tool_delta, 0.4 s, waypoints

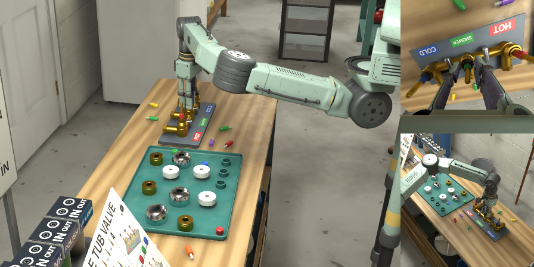R -28 782 1682, 0 100 0, -47 0 -88, 31. Camera 869, 1 47 88, 100 -1 0

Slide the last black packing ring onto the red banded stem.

R501508424500500493500
